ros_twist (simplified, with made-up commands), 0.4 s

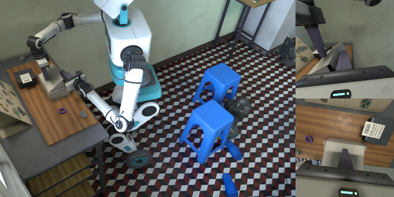R 512 -58 826, -4 -2 -100, 35 -94 0, 0. L 415 -87 831, 48 -86 -17, -87 -50 5, 0. Base. Camera 308 1195 1923, -23 -65 -73, -96 26 8

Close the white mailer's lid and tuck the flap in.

right_twist: {linear: {x: 0.000, y: 0.000, z: 0.000}, angular: {x: 0.00, y: 0.00, z: 0.00}}
right_gripper: {position: 0.000}
left_twist: {linear: {x: 0.016, y: 0.007, z: -0.010}, angular: {x: 0.15, y: -0.25, z: -0.06}}
left_gripper: {position: 0.000}
cmd_vel: {linear: {x: 0.000, y: 0.000}, angular: {z: 0.000}}
